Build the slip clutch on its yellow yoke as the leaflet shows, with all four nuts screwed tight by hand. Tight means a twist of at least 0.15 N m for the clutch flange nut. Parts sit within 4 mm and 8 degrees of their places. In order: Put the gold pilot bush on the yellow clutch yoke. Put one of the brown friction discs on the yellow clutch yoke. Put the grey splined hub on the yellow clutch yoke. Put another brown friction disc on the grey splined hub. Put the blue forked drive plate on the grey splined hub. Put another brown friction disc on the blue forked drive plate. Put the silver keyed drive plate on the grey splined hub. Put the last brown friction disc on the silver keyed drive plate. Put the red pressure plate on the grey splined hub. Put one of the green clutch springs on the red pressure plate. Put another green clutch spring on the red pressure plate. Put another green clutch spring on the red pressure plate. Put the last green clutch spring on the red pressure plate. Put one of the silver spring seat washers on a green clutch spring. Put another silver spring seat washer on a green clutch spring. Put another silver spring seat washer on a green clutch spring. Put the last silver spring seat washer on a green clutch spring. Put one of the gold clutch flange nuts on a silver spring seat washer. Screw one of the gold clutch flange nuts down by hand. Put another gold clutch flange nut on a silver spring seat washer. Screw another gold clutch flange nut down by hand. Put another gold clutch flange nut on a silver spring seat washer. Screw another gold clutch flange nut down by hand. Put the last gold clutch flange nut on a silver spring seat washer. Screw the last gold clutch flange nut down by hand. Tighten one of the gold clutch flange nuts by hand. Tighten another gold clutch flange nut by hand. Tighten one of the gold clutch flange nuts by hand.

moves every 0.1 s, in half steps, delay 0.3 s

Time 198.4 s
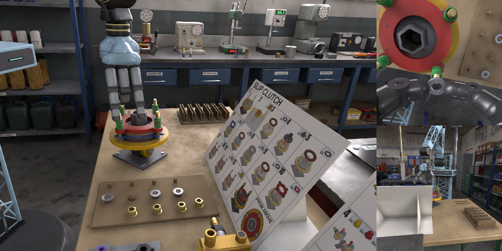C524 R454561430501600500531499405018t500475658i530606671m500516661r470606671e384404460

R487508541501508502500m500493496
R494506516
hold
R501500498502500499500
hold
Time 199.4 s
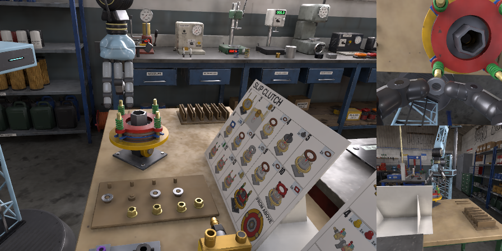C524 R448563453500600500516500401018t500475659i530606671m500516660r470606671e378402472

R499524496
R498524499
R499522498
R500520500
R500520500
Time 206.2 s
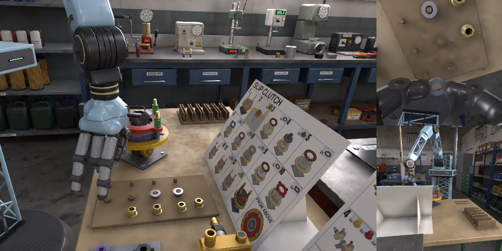C524 R456586390501600500478500402018t500476658i530602673m500517660r470602673e406424440

R545436580501502502500
R550460591
R557480598
R553496593
R545504580
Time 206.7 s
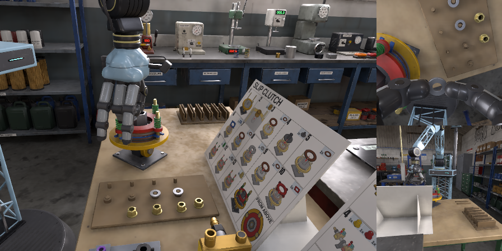C524 R466563408501600500478500403018t500476658i530595676m500517660r470595676e397414456

R531508555
R517508530
R507506510
hold
hold
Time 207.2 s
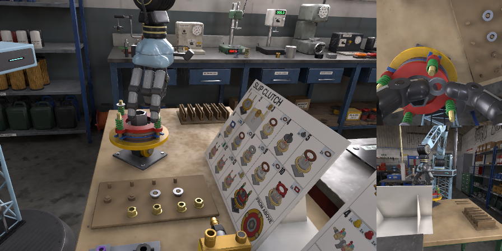C524 R478562429500600500477500403018t500476658i530594676m500517660r470594676e399417468

hold
R500504500
R500508500
R498516499
R498520499
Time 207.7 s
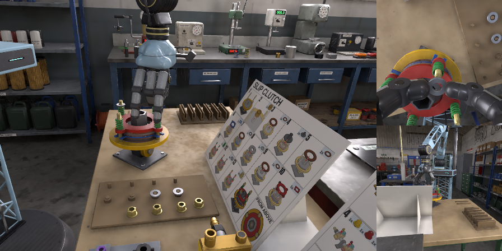C524 R479562431500600500477500403018t500476658i530594676m500517660r470594676e400418469

R499524498
R502524499
R499522498
R498520499
R500518500
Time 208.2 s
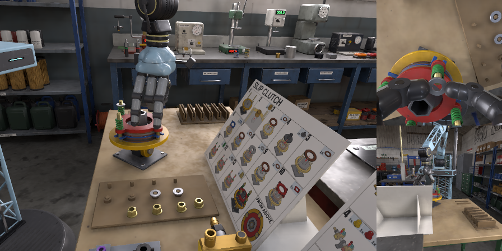C524 R479567431500600500477500403018t500476658i530594676m500517660r470594676e402420468

R501518502
R501512502
R500508500
hold
hold
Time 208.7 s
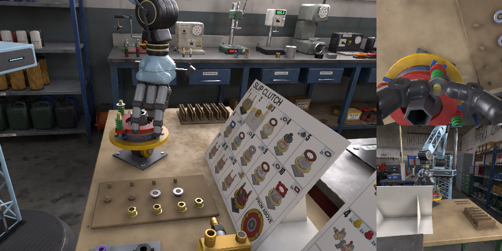C524 R479573431500600500477500403018t500476658i530594676m500517660r470594676e405422468

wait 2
R498498501t500502499m500497498
R498496501t500500501m500499500
R500494500t500499500m500501500
R500492500
R500482500t500498499i500502499m500502500r500502499
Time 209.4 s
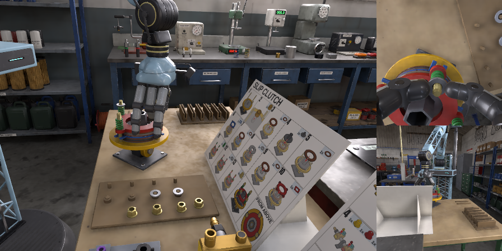C524 R479573431500600500477500403018t500476658i530594676m500517660r470594676e405423468

R499470498t500496500i500515492m500507500r500515492e486488510
R503450491t500493500i500520489m500510500r500520489
R509440481500502500500t500490500i500518490m500512500r500520488
R519450452500504500500t500493500i500515490r500517488
R528472427501506502500i500512491r500512491
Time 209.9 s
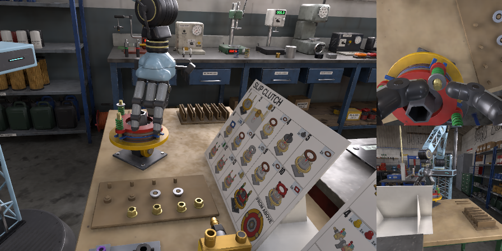C524 R479569431500600500477500403022t500474658i530597675m500519660r470597675e403421469

R537510409501506502500t500499500
R541542406500506500500i500505495
R536574412500506500500r500501499
R534594419499506498500i500502498
R532604426499508498500i500505496
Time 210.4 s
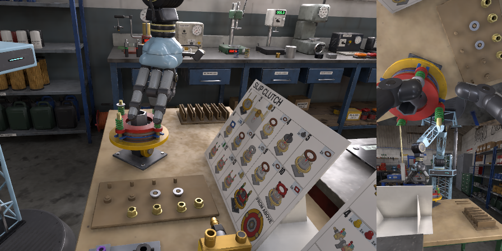C524 R485560417500600500474500403042t500466658i530622659m500531660r470624658e404421463

R529604431499508498500i500505496r500502498
R523598445
R515588460499504498500
R507564481
R503540495
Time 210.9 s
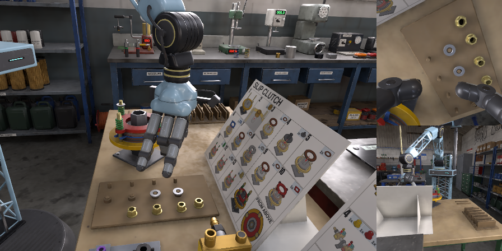C524 R494583397499600500468500405042t500466658i530624657m500531660r470623659e421441449

R500518500
hold
hold
hold
R501508502t500503500i500501499m500498500r500502498
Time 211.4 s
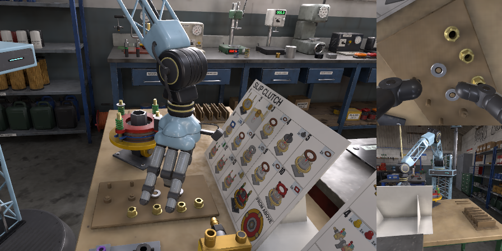C524 R496598391499600500467500406042t500466658i530624658m500531660r470623659e427452444

R502520499t500506500m500495500
R501532498t500506500m500495500
R503540497499498498500t500505500m500495500
R504540499m500495500
R502536499t500503500m500495500
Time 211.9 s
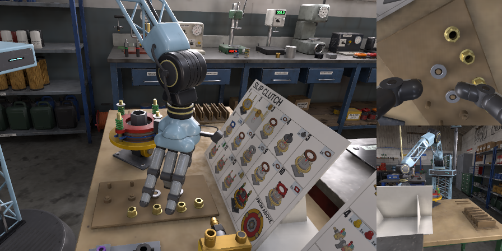C524 R496600391500600500467500406038t500468658i530623659m500530660r470623659e427453443

R500524500m500495500
R500514500t500503500m500495500
Rt500504500m500495500
Rt500504500m500495500
R498500501t500504500m500495500
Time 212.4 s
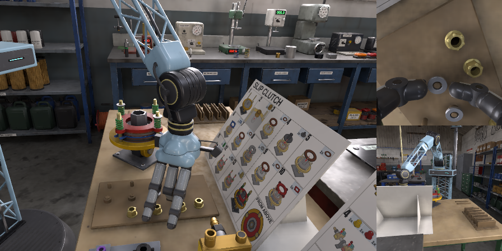C524 R496609391500600500467500405025t500473658i530623659m500522660r470622659e430459442

Rt500500499m500498499r500502498
Rt500502498i500499500m500495497r500499500
R500502500i500496504r500496503
R500500500t500504498i500494505m500494497r500495504
R500490500i500495504r500497503
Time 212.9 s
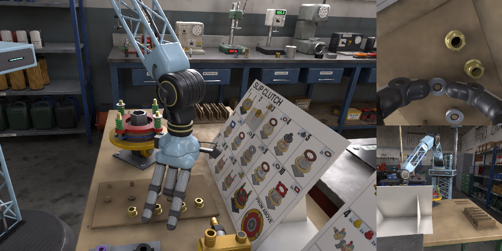C524 R496609391501600500467500405019t500476659i530623659m500518661r470622659e430459441

R500476500i500494505m500493497r500497502
R500452500i500493505r500497502
R500434500i500494504r500495503
R497418503r500493504
R490412507
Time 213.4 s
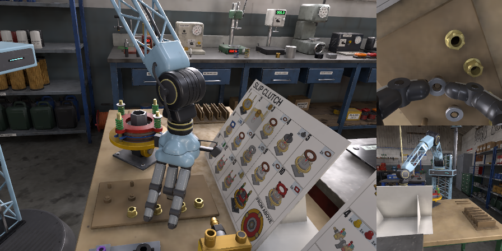C524 R496608391500600500467500405018t500476658i530615665m500517660r470613667e429458442

R479404515i500502498r500493504
R469400522501502502500r500493504e456428534
R461398530e449422540
R455400537e443420540
R444414544r500497501
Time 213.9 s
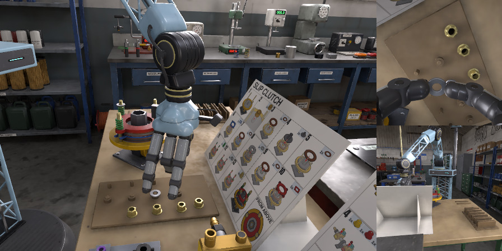C524 R494587392501600500467500405018t500476658i530604673m500517660r470605672e422443446

R434434551501502502500
R422458561
R412478568t500505498m500494498r500497501
R405492572
R405498574501502502500
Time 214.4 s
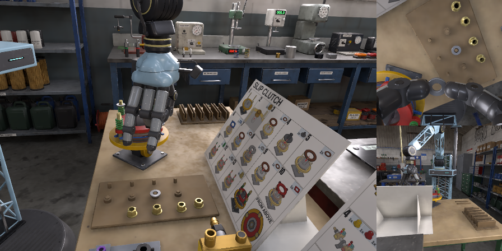C524 R481564402501600500466500406018t500476658i530602674m500517660r470598675e406423456

R416502567
R429506555
R452508535
R473508521
R490506509
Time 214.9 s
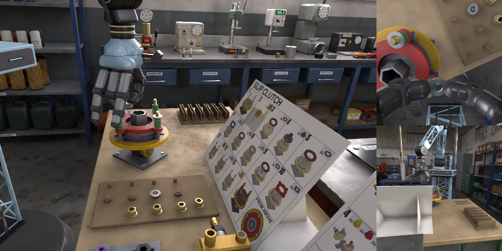C524 R458561421502600500464501407018t500476658i530602674m500517661r470595676e390409464

hold
R500500500501500502500
hold
hold
R502504499
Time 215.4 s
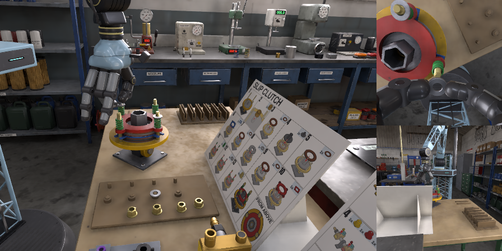C524 R451563426501600500464500407018t500476658i530602674m500517661r470595676e386406466

R502508499
R502516499
R502522499
R502524499
R502524499
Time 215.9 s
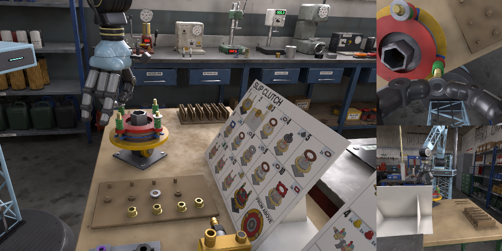C524 R452563426500600500464500407018t500476658i530602674m500517661r470595676e387407466

R500522500
R500520500
R499518498
R500516500
R500512500
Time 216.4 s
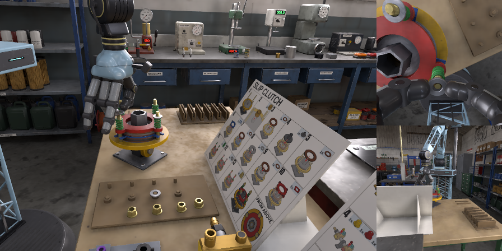C524 R452569426500600500464500407018t500476658i530602674m500517661r470595676e391410465

R500508500
R500504500
hold
hold
R500500500t500502499i500503498m500496498
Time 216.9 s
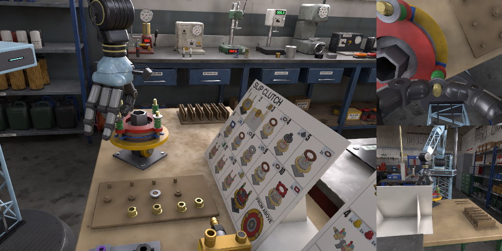C524 R452573426500600500464500407018t500476658i530602674m500517661r470595676e394412465

R500498500t500499500i500501500m500499500
R500496500m500501500
R500492500t500499500
R498484501t500498500m500502500
R500474500t500496500i500511493m500506500r500514493
R503456495500498500500t500493500i500516489m500509500r500520489
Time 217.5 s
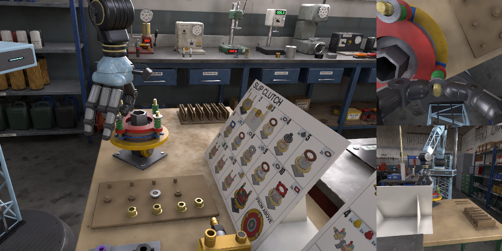C524 R452573426500600500464500407018t500476658i530602674m500517661r470595676e393412465

R509442487500492500500t500490501i500513491m500512500r500522486
R524444468500478500500t500492501r500515489
R539460449500464500500t500496500i500506495r500511491
R558484428500452500500i500506495r500507494
R569506417500444500500r500505496
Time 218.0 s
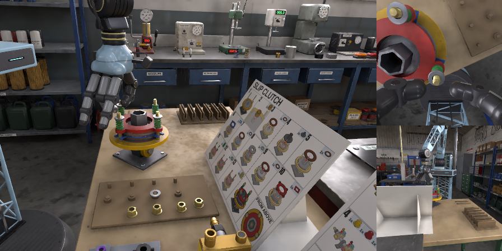C524 R453564425501600500467500406032t500470658i530615665m500526661r470612667e388407465

R567532417500440500500i500505496
R560556423500440500500t500501500i500504496
R553578434499440498500
R547592440499440498500i500503497
R542600446499442498500
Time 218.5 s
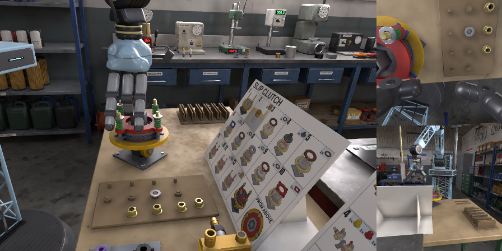C524 R467561407500600500510500400042t500466658i530622660m500531661r470625657e396413452

R539600451499448498500i500503497
R530592462501460496500i500503497e543568449
R522580475501472496500e535558462
R509558489499486498500i500503497e522540477
R503536497e513522488
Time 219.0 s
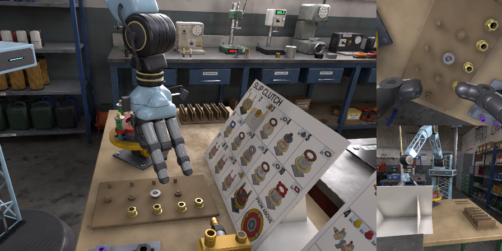C524 R479584392499600500558501419041t500466658i530621660m500531661r470625657e412431434

R499516502499500498500i500503497e505508496
R501504502i500503497
Ri500503497
Ri500503497
Rt500503500i500507494m500497500
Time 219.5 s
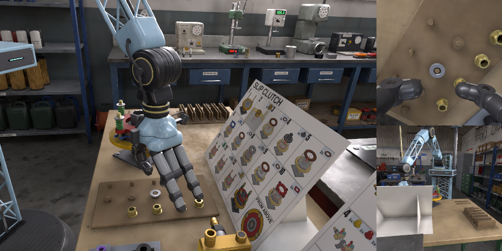C524 R482598388499600500569500427041t500466658i530619662m500531661r470625657e417441428

R498508501t500506500i500508493m500494500
R500518500
R501534502500498500500m500494500
R501542502t500503500m500494500
R498544501t500503500m500494500
R499536498m500494499
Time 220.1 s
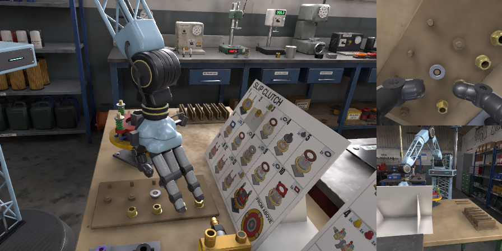C524 R482599388500600500569500427033t500470658i530621660m500527661r470625657e418442428

R500526500t500504499m500494499
R500514500t500504500m500494500
R500506500t500504500m500495500
Rt500500499m500499499
Rt500502497i500501499m500496497r500495504
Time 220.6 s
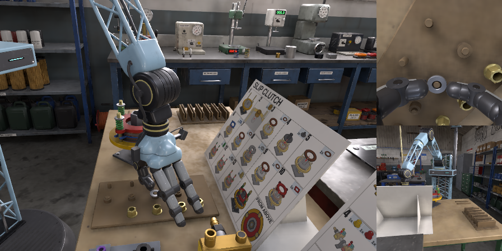C524 R482609388500600500569500428021t500474658i530621660m500518660r470625657e422448426

Rt500503497i500496504m500494496r500493506
Ri500492506m500495498r500493506
Rt500504498i500491507m500494498r500492506
R500498500i500492506r500492506
R500486500i500492505r500492506
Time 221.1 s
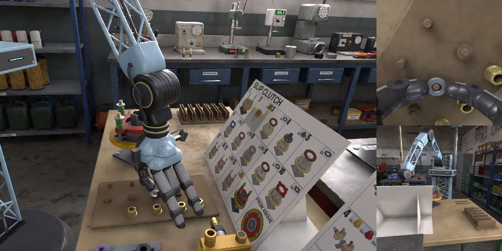C524 R482610388500600500569500428019t500475658i530620661m500517659r470621660e422449426

R498470501i500495503r500492505
R499442502t500504499i500496502m500494498r500492505
R500416506i500494503r500492505
R499396517i500494504r500492505
R495384526500498500500i500493503r500493504
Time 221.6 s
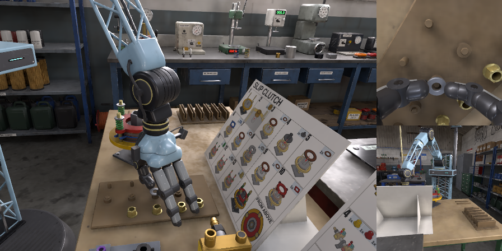C524 R482607388500600500569500428018t500475658i530607670m500516660r470610668e421447426

R495376533
R495376539501498502500
R495390552501498502500i500496502m500494497r500498500
R492412569501498502500
R489446595r500498501
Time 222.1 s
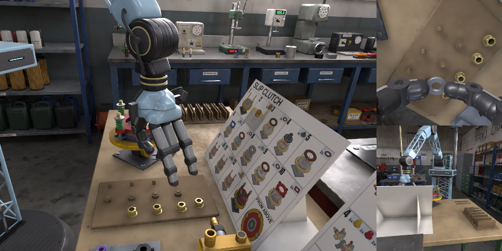C524 R481581393501600500570499428018t500475658i530599675m500516660r470599675e410429434

R487472617501496502500r500498501
R487492629
R486496634
R484498634501498502500
R485498632
